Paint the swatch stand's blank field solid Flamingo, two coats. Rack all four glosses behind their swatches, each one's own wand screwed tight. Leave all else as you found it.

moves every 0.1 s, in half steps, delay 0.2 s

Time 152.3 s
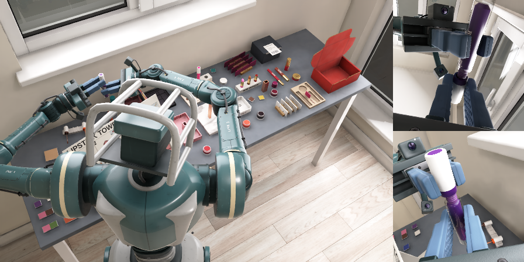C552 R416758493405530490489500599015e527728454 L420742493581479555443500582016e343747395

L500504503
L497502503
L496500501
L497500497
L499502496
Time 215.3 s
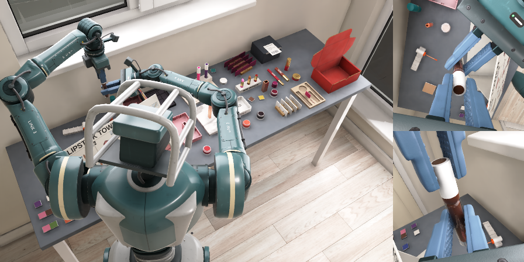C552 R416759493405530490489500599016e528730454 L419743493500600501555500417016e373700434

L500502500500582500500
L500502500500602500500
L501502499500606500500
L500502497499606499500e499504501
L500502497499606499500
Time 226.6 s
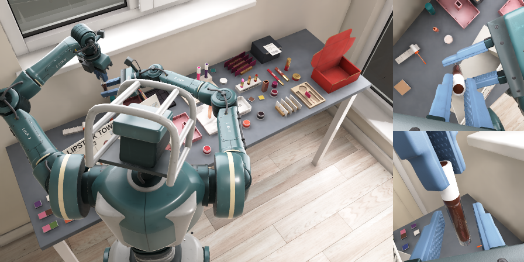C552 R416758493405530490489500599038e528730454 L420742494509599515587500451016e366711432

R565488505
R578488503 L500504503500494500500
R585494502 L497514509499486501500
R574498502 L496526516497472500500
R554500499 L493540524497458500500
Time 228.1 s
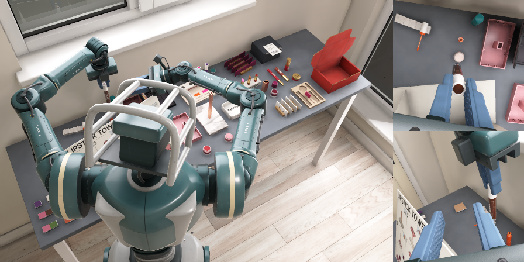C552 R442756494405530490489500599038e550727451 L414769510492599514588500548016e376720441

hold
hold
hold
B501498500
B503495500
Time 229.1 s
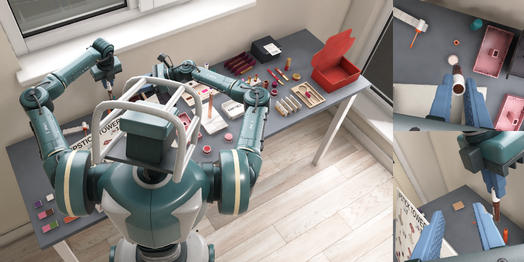C552 R448756498405530490489500599038e556727454 L420771515491599514584500554016e382720444

B515473500
B516470500
B518467501
B519466501
B520464501
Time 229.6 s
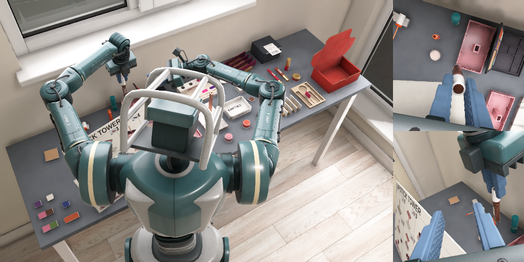C552 R462756506405530489489500599038e571727463 L434771523491599514584500555016e397721453

B521463501
B521462501
B522461500
B522461501
B521462501
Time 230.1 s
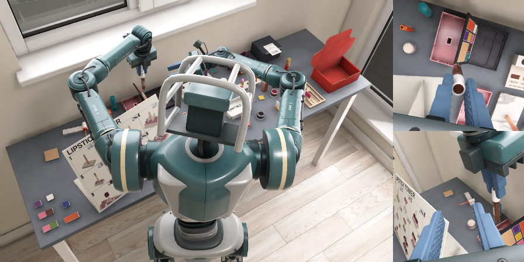C552 R481756517405530489489500599038e590727475 L453771534491599514584500555016e416721464

B521462501
B520464501
B519465501
B518467500
B517470500
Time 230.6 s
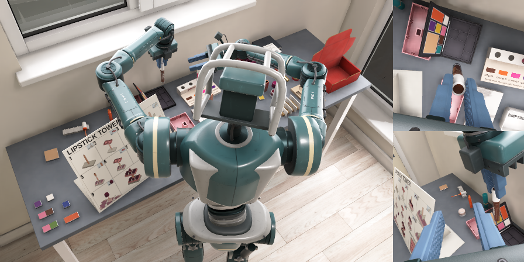C552 R501756529405530489488500599038e610727487 L472771546490599514583500555016e436720475

B515473501
B513476501
B512479500
B510482500
B508486500
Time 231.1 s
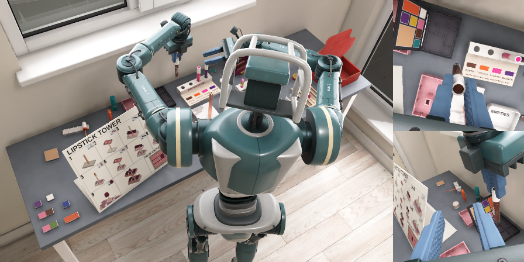C552 R515756538405530489488500599038e624727495 L487771554490599514583500555016e450720484

B505490501
B503494500
hold
hold
hold
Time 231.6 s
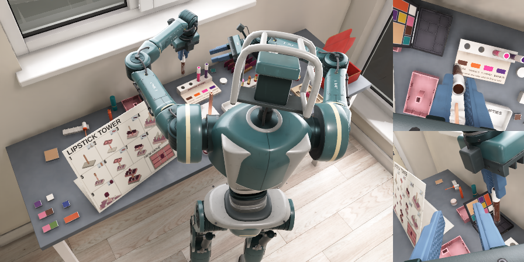C552 R519756540405530489488500599038e628727498 L491771557490599514583500555016e454720486

hold
hold
hold
hold
L499502501
L497514506
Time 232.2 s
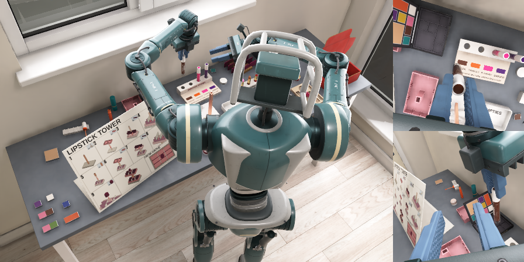C552 R519756540405530489488500599038e628727498 L491771557490599514583500555016e454721486

L495528511
L493548518
L492564526501500499500
L496578535
L502584541
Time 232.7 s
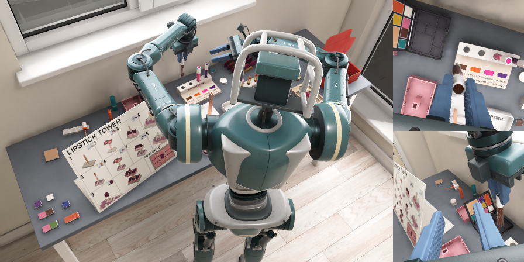C552 R519756540405530489488500599038e628727498 L489781560491599514583500555016e457725488

L506580540
L508570532501500501500
L506554520
L503538506
L500520500
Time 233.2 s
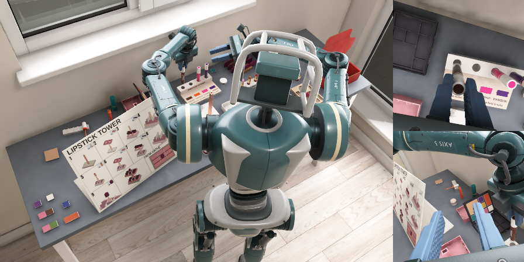C552 R519756540405530489488500599038e628727498 L490800569491599514583500555016e468735492

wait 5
L500498500
hold
hold
hold
L496508501497498500500
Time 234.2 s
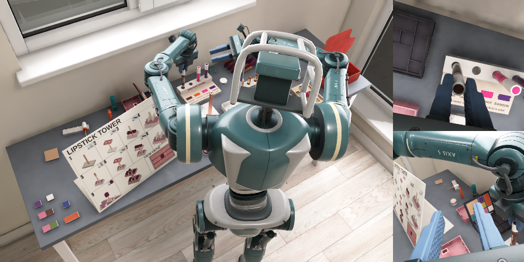C552 R519756540405530489488500599038e628727498 L490802569491599515583500555016e468736492

L494516503494498497500
L499520501
L500520500
L500512500
hold
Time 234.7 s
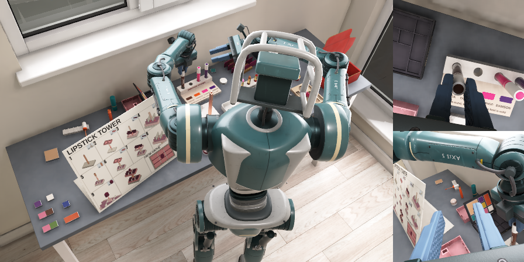C552 R519756540405530489488500599038e628727498 L490806570492599512583500556016e471738493

hold
hold
L500512500
L500522500
L500524500
L500518500
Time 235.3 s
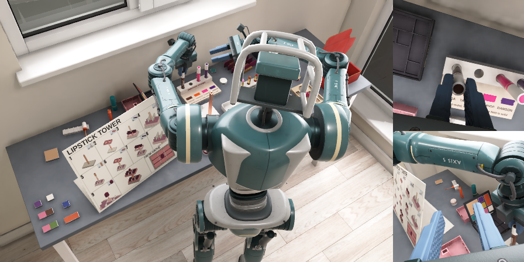C552 R519756540405530489488500599038e628727498 L490810570492599512583500556016e472740493

hold
hold
L500500500
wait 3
L500500500500500500513
hold
hold
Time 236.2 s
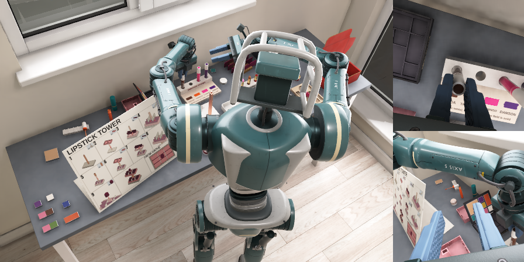C552 R519756540405530489488500599038e628727498 L490811570492599512583500556016e473741493

hold
L500492500
L500476500
L497458497500508500500
L491442492501518501500
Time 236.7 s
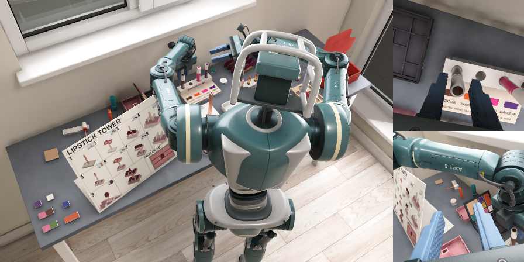C552 R519756540405530489488500599038e628727498 L490810570492599512583500556029e472740493

L487436487504528501500
L484438482504536501500
L486450483504536501500
L489462489504528501500
L493478493501518501500
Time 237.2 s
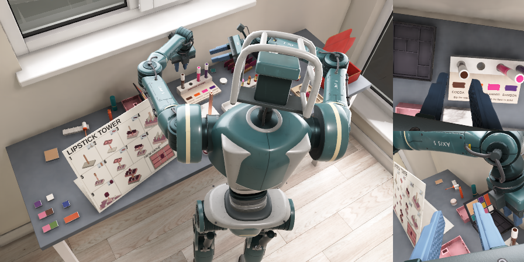C552 R519756540405530489488500599038e628727498 L487794566494598517594500533029e459732489

L497490497500508500500
hold
hold
hold
hold
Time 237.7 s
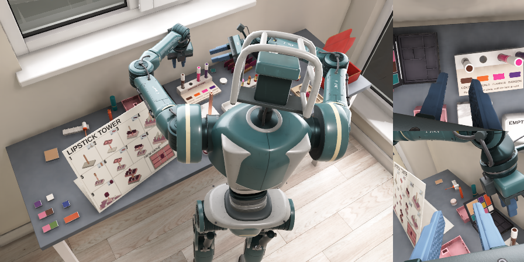C552 R519756540405530489488500599038e628727498 L486791565495598519597500525029e456730487

hold
L500502500
hold
L500502500
hold
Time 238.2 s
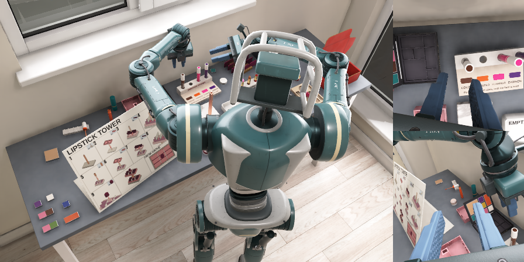C552 R519756540405530489488500599038e628727498 L486791565495598519597500525029e456731487

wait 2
B499502500
B497506500
B495510500
B492514500
B490517499
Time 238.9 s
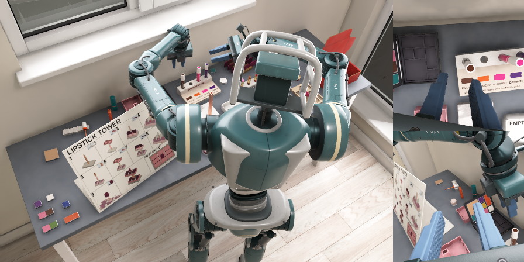C552 R518756539405530489488500599038e626727497 L484791565495598519597500525029e454731486

B489521499
B487524499
B485527499
B484530499
B483532499
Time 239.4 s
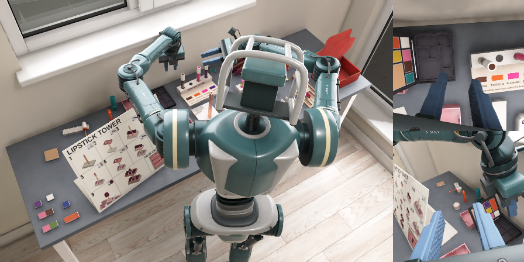C552 R507756533405530489488500599038e615727490 L474791559495598519597500525029e443731480

B481534499
B480536499
B480537499
B479539499
B479539499
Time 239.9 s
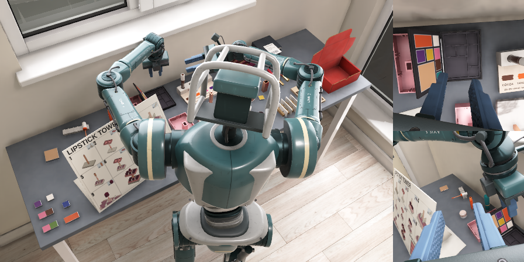C552 R490756523405530489489500599038e597727479 L457791548495598519597500524029e425731469

B479540499
B479539499
B479537499
B480536499
B482535499
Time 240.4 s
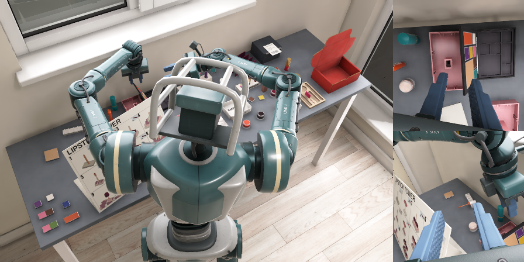C552 R468756510405530490489500599038e576727467 L435791536495598519597500524029e404731458

B482534499
B483531499
B484528499
B486526499
B488522499
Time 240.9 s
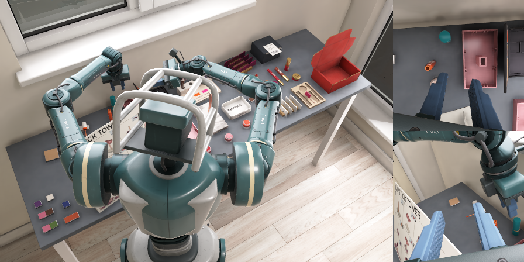C552 R452756501405530490489500599038e559727457 L419791527496598519597500524029e387731448

B490518499
B492515500
B494511500
B496507500
hold
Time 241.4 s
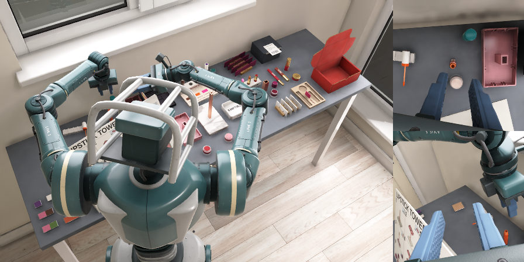C552 R442756495405530490490500599038e550727451 L409791521496598519597500523029e378731443

hold
hold
hold
hold
L500512500500500500507
